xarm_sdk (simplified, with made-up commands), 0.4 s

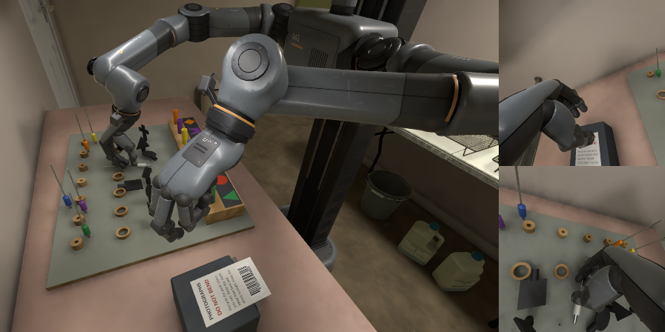R 642 -41 858, -25 18 -95, 78 -55 -31, 16, tips 17 30 124, 25 63 125, 6 64 125, -13 40 67. L 568 353 1023, 0 0 -100, -92 -40 0, 35, tips 17 -21 124, 26 -73 125, 6 -72 125, -13 -40 66. Base. Camera 621 606 1315, -40 -69 -60, -90 43 10
right.set_servo_cartesian([641.6, -40.5, 857.9, -161.9, -0.1, 54.9])
right.set_gripper_position(145)
right.move_thumb(16.9, 30.3, 124.1)
right.move_index(24.9, 62.8, 124.6)
right.move_middle(5.6, 63.5, 124.5)
right.move_ring(-13.1, 40.0, 66.9)
left.set_servo_cartesian([567.9, 352.6, 1022.9, -179.8, 0.1, -66.3])
left.set_gripper_position(310)
left.move_thumb(16.6, -20.9, 123.6)
left.move_index(25.8, -72.5, 125.1)
left.move_middle(5.6, -72.3, 124.6)
left.move_ring(-13.1, -40.3, 66.3)
base.move(0.0, 0.0, 0.0)

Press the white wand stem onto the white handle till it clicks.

right.set_servo_cartesian([644.3, -38.3, 856.0, -162.2, -0.4, 40.8])
right.move_thumb(17.0, 30.3, 124.1)
right.move_index(25.0, 63.3, 124.7)
right.move_middle(5.6, 63.2, 125.0)
right.move_ring(-13.2, 40.0, 66.4)
left.set_servo_cartesian([567.9, 352.5, 1023.0, -179.8, 0.1, -66.3])
left.set_gripper_position(312)
left.move_thumb(16.5, -20.4, 123.6)
left.move_index(25.7, -72.6, 125.0)
left.move_middle(5.6, -72.2, 124.5)
left.move_ring(-13.2, -39.8, 66.3)
